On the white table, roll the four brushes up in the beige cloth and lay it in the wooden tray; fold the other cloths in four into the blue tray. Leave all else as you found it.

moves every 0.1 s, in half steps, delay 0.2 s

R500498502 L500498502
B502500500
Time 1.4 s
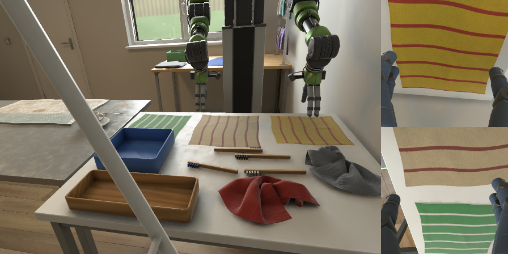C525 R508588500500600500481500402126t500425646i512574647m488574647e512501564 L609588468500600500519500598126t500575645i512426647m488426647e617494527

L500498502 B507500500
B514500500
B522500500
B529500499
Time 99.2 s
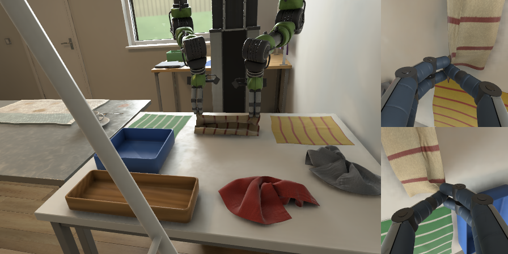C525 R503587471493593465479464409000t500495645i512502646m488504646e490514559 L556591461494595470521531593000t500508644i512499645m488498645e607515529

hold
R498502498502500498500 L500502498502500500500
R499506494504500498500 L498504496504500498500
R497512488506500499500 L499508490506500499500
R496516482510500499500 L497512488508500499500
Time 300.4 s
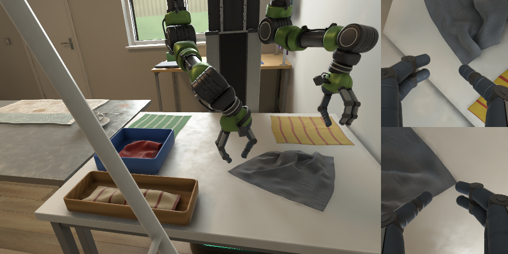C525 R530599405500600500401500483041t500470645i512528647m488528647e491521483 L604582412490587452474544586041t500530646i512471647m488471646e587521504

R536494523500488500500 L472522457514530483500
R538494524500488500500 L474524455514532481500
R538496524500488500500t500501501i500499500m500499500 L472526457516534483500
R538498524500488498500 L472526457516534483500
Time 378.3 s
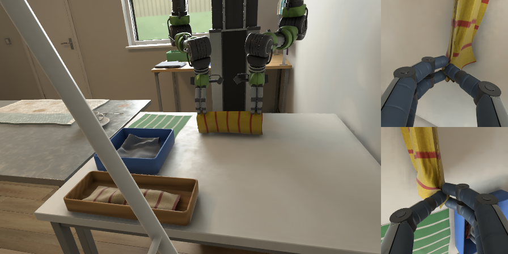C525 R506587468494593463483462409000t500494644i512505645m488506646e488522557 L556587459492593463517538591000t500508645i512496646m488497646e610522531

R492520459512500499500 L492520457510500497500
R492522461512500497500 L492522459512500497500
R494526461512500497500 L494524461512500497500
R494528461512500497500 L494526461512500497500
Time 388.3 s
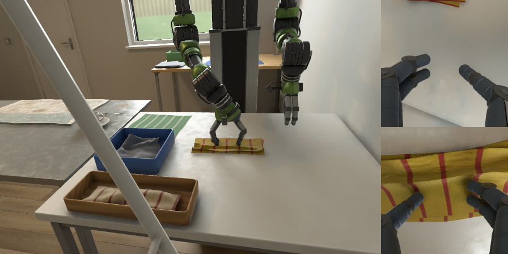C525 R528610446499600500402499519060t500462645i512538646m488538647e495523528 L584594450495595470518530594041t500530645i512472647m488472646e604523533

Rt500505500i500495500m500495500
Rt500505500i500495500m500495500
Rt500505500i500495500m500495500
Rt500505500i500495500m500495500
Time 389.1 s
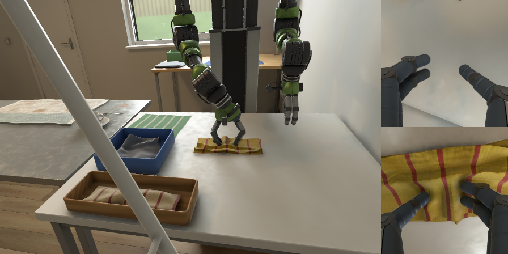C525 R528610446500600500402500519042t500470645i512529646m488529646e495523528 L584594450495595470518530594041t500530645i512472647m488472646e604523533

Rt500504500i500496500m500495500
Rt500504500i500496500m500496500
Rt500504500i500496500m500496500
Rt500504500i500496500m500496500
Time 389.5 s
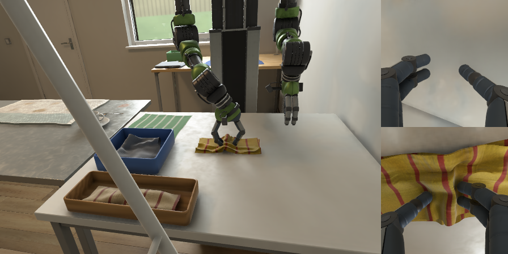C525 R528610446500600500402500519033t500475645i512525646m488524646e495523528 L584594450495595470518530594041t500530645i512472647m488472646e604523533

Rt500504500i500496500m500496500
Rt500504501i500496501m500496501
R498508504t500504501i500496501m500496501
Rt500504500i500496500m500496500
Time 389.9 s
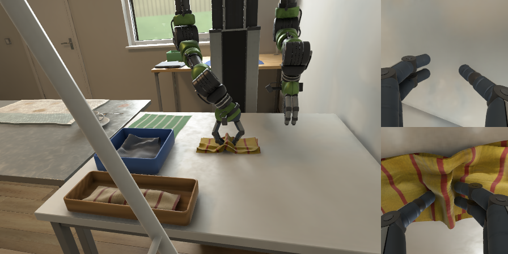C525 R528610446500600500402500519024t500479645i512521646m488520646e495523528 L584594450495595470518530594041t500530645i512472647m488472646e604523533

R497508506t500505500i500495500m500495500
R499506506t500505500i500495500m500495500
Rt500504500i500495500m500495500
Rt500504500i500495500m500495500
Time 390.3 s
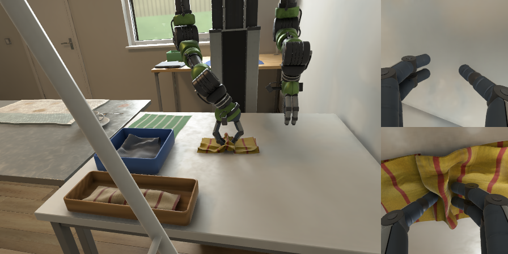C525 R528610446500600500402500519014t500484645i512516646m488515646e495523528 L584594450495595470518530594041t500530645i512472647m488472646e604523533

Rt500504500i500495500m500495500
Rt500504500i500495500m500495500
Rt500504500i500495500m500495500
Rt500502500i500495500m500495500
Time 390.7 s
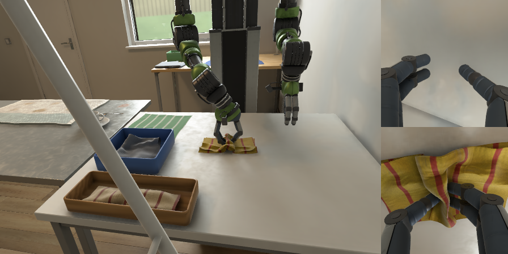C525 R528610446500600500402500519005t500488645i512511646m488510647e495523528 L584594450495595470518530594041t500530645i512472647m488472646e604523533

R497508506t500500499i500495500m500494500
Ri500494500m500494500
R500508504t500507498i500495498m500495498
R500506504t500517493i500490494m500490494
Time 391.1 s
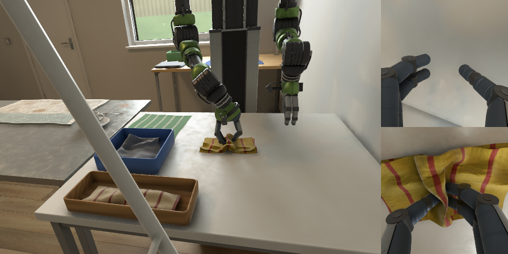C525 R528610446500600500402500519003t500486646i512507647m488506647e494523528 L584594450495595470518530594041t500530645i512472647m488472646e604523533

Rt500526487i500484491m500483490
Rt500526485i500482490m500481489
Rt500525486
R499506506
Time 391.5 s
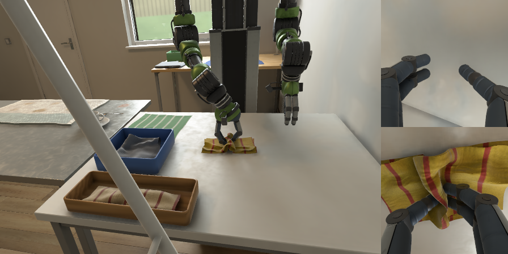C525 R528610446500600500402500519000t500489645i512506646m488506646e495523528 L584594450495595470518530594041t500530645i512472647m488472646e604523533

hold
hold
hold
R500508504
hold
hold
R499506506
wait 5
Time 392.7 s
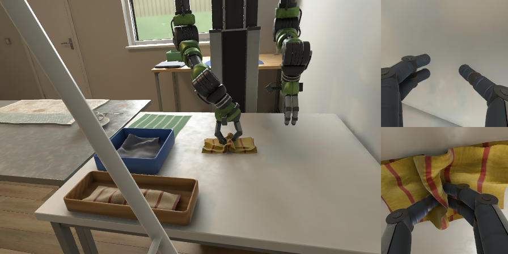C525 R528610446500600500402500519000t500489645i512506646m488507646e495523528 L584594450495595470518530594041t500530645i512472647m488472646e604523533

hold
R500508504
hold
hold
R499506506m500480490
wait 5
R500492504
R500486504
R500472504
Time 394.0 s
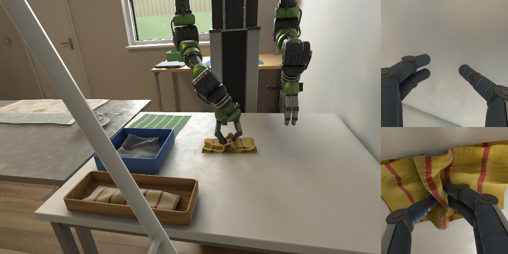C525 R528610446500600500402500519000t500489645i512506646m488507646e495523528 L584594450495595470518530594041t500530645i512472647m488472646e604523533

R500462502
R500454500
R498450500
R498448498
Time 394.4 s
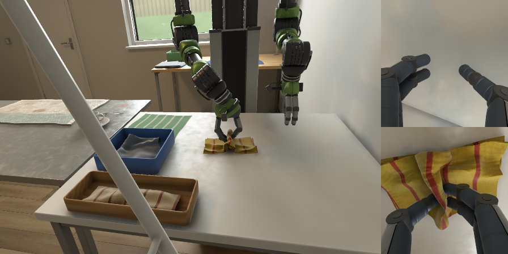C525 R528604446500600500402500519000t500489645i512506646m488507646e494523530 L584594450495595470518530594041t500530645i512472647m488472646e604523533

R498446498
R497444494
R493444491
R487446485
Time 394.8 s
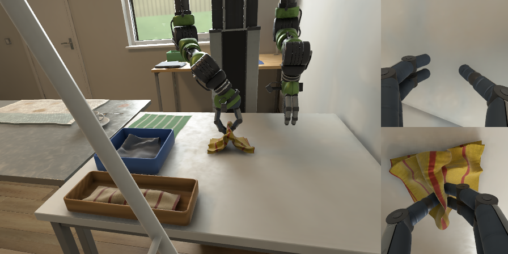C525 R528595445500600500402500519000t500489645i512506646m488507646e494523532 L584594450495595470518530594041t500530645i512472647m488472646e604523533

R484448482
R482450478
R480452478
R480456478
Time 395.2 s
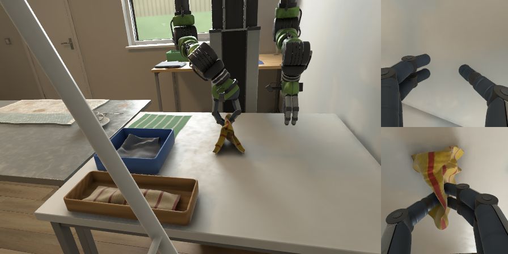C525 R525586442500600500402500519000t500489645i512506646m488507646e494523531 L584594450495595470518530594041t500530645i512472647m488472646e604523533

R480460478
R482466480
R483472484
R489482491
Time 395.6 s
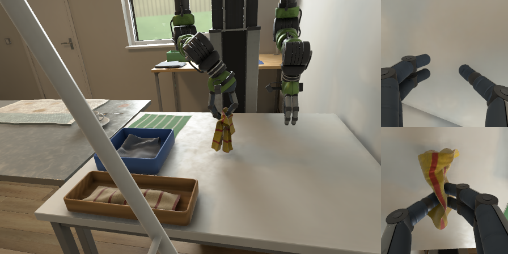C525 R522579438500600500402500519000t500489645i512506646m488507646e494523527 L584594450495595470518530594041t500530645i512472647m488472646e604523533

hold
hold
hold
hold
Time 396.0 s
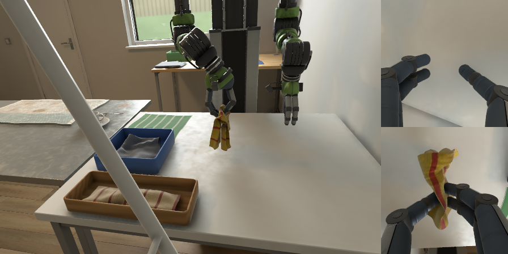C525 R520577437500600500402500519000t500489645i512506646m488507646e494523526 L584594450495595470518530594041t500530645i512472647m488472646e604523533

hold
hold
hold
hold
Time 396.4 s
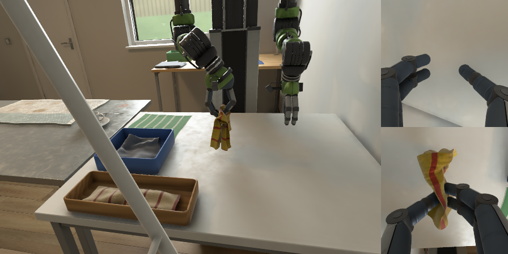C525 R520577437500600500402500519000t500489645i512506646m488507646e494523526 L584594450495595470518530594041t500530645i512472647m488472646e604523533

hold
hold
hold
hold
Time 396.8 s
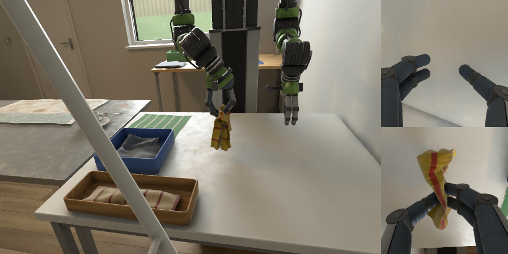C525 R521577437500600500402500519000t500489645i512506646m488507646e494523526 L584594450495595470518530594041t500530645i512472647m488472646e604523533

hold
hold
hold
hold
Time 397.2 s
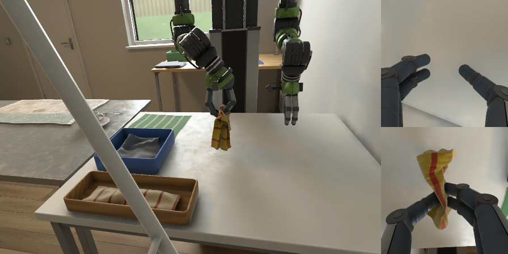C525 R521577437500600500402500519000t500489645i512506646m488507646e494523526 L584594450495595470518530594041t500530645i512472647m488472646e604523533

hold
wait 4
R492500497
R482500494
R471500491
